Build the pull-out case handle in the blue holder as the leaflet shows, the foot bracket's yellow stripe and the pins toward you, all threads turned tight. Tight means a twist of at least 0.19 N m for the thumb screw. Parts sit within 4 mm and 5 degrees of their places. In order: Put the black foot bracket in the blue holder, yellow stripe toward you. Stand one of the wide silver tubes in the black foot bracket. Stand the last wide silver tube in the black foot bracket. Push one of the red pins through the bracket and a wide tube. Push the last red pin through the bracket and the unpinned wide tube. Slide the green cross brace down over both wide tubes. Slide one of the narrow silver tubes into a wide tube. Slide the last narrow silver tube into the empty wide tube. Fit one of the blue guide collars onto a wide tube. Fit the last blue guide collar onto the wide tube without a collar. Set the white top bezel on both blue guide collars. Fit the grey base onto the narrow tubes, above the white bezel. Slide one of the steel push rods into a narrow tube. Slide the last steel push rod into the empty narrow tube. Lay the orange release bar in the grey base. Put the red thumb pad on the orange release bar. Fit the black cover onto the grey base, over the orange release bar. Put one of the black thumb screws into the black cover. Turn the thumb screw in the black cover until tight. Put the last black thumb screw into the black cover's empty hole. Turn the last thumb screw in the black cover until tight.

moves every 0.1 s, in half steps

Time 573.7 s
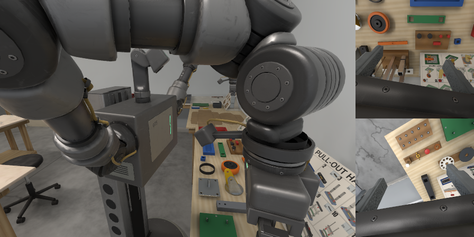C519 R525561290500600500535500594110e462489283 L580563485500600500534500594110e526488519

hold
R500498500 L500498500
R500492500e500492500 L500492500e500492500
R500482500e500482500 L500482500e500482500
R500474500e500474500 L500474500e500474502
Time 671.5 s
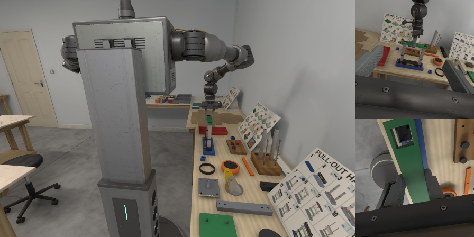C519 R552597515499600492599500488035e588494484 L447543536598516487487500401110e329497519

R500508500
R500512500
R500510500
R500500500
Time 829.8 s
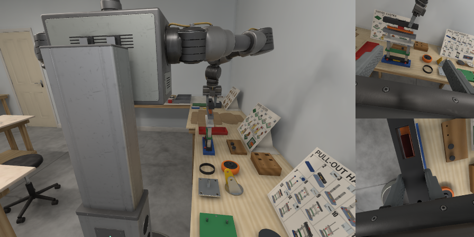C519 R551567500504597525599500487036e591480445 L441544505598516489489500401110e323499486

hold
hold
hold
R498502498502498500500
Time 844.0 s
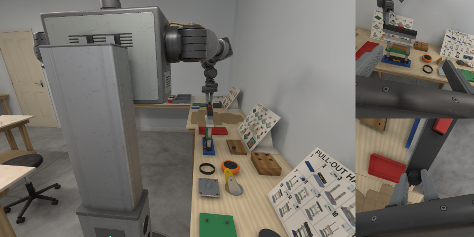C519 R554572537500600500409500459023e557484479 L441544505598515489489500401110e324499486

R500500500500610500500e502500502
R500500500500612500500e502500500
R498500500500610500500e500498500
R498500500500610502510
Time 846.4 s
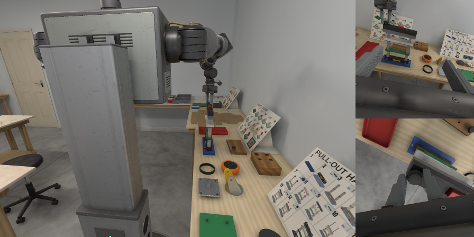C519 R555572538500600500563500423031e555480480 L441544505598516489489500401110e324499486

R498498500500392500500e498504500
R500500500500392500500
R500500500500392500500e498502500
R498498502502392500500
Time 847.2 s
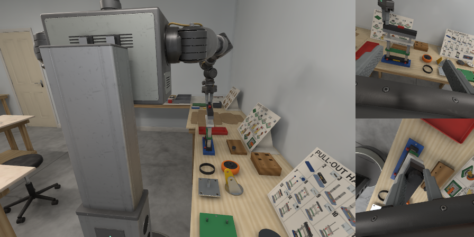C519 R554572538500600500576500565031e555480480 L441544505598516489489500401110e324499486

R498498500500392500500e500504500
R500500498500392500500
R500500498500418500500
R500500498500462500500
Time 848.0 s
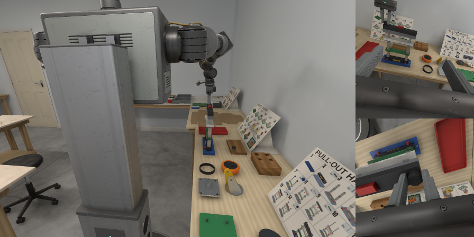C519 R554572538500600500519500598024e555478480 L441544505598515489489500401110e324499486

R500500500
hold
hold
R500500500500544500500
R500500500500588500500
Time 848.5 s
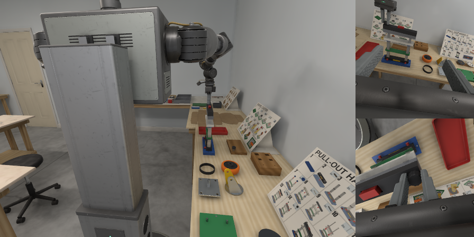C519 R554572538500600500539500592023e555479480 L441544505598515489489500401110e324499486

R502500500500608500500
R500500500500610500500
R500500500500610500500
R500500500500608500500
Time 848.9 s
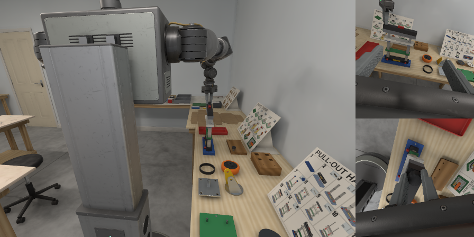C519 R555572538501600500593500536023e556483480 L441544505598516489489500401110e324499486

R500500500500608500500e498508502
R500500500500608500500e498498502
R500500498500608500500
R500500498500608500500e502502500
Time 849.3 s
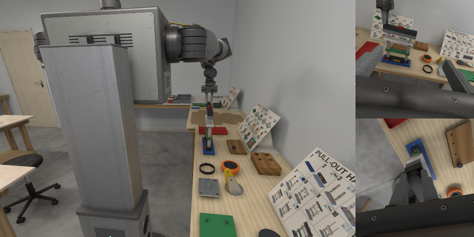C519 R555572538500600500591499458023e556485480 L441544505598515489489500401110e324499486

R502500500500608500500e502496500
R500500500500608500500e502496500 Le500496500
R500500498500610500500
R500500498500610500500e502500500
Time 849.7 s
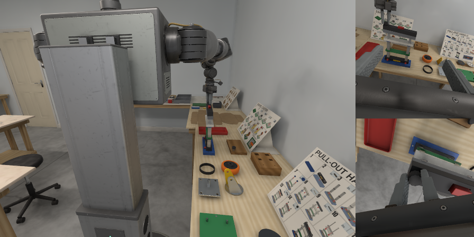C519 R555572538500600500534500406023e556485480 L441544505598516489489500401110e324498486

R502502496500610502500e504498496
R500500498500608500500e502496500
R500500498500610500500
R498500498500608500500e504500500
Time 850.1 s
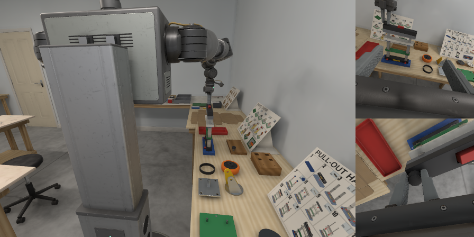C519 R555572537500600500456500410023e557485479 L441544505598516489489500401110e324498486

R498500500500610500500e500496502
R498500500500608500500e498496500
R498500498500610502500e504500498
R500500498500610502500e504500496
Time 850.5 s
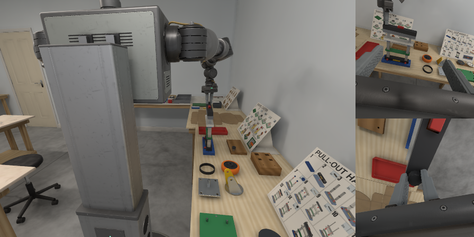C519 R554572537500600500405500469023e557484479 L441544505598515489489500401110e324498486

R500500500500610500500e500502500
R500500500500608500500e500502500
R498500500500608500500e498502498
R498500500500602502510e500502498
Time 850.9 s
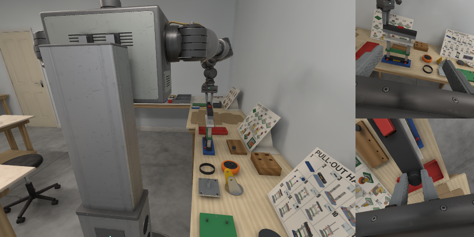C519 R554572537500600500411500545023e557485479 L441544505598516489489500401110e324498486

R498500500500564502508 Le498506498
R500500500500526500500
hold
R500498500500492500500
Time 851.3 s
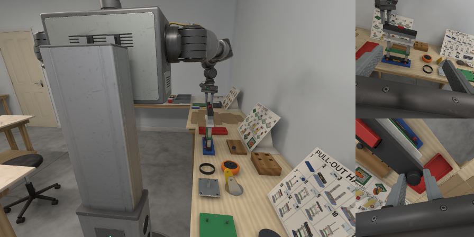C519 R554572538500600500421500562031e557486479 L441544505598515489489500401110e324499486

R500500498500454500500
R500500498500414500500e500480500
R502500500500396500500
R502498500500392500500
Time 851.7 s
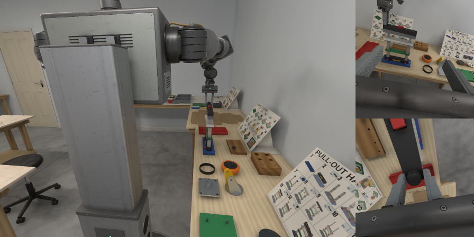C519 R555572537500600500400500506031e557483479 L441544505598516489489500401110e324499486

R500498500500392500500
R500500500500390500500
R500500500500390500500e496492502
R500498500500392500500e500500502
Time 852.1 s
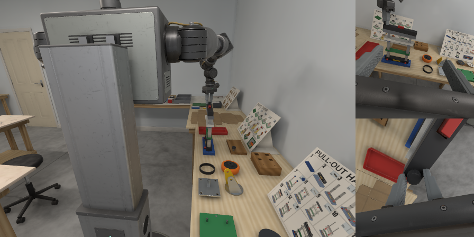C519 R554572538500600500427500432031e556480479 L441544505598515489489500401110e324499486

R502500500500392500500
R502502500500392500500e500502500
R500500502500392500500e500506502
R500498502500392500500
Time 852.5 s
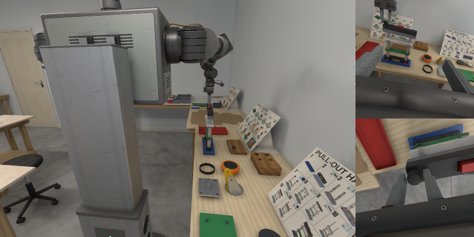C519 R555572538500600500496500400031e556480480 L441544505598515489489500401110e324499486

R500498502500392500500e500496504
R500502500500390500500e500504502
R500500500500392500500e504504502
R500498500502392500500
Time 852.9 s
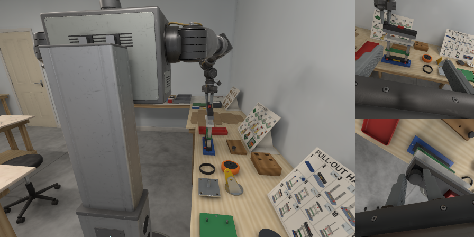C519 R555572538500600500569500428031e555480480 L441544505598515489489500401110e324499486

R500498500502392500500e504498498
R500500500500390500500 Le500502500
R500502500500392500500e498504500
R498502498500392500500e500506498
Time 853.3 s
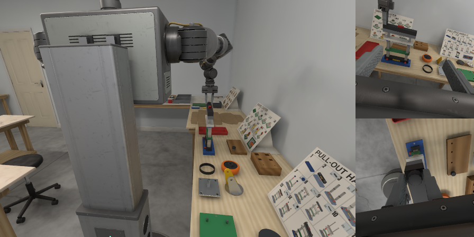C519 R555573538500600500600500499031e555480480 L441544505598515489489500401110e324499486

R498494502500392500500
R500500498500392500500e500496500
R500500500500390500500e504502500
R500500498500390500500e506504500
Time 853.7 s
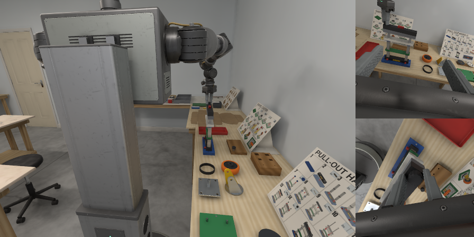C519 R554572538500600500570500571031e555480480 L441544505598515489489500401110e324499486

R498500500500392500500
R500500500500400500500e502496500
R500502498500434500500
hold
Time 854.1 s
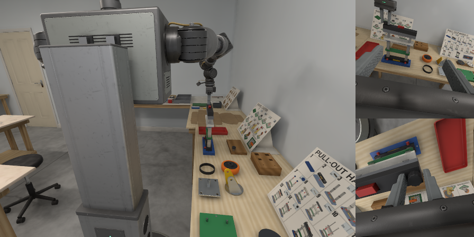C519 R554572538500600500519500598031e556480480 L441544505598515489489500401110e324499486

R500498500500496500500
R500500500500500500469
hold
hold
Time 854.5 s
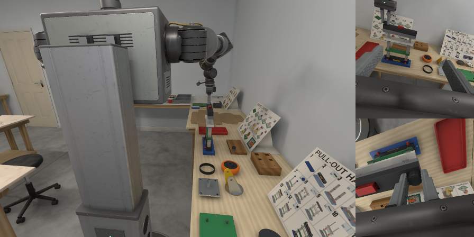C519 R554572538500600500519500598024e555479480 L441544505598516489489500401110e324499486

hold
hold
hold
R500500500500544500500
R500500500500588500500
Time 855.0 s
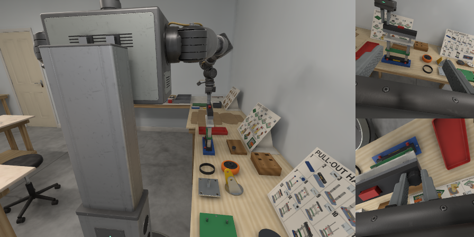C519 R554572538500600500540500592023e555480480 L441544505598515489489500401110e324499486

R500500500500608500500
R502500500500608500500
R502500500500608500500
R500500500500610500500e498512502
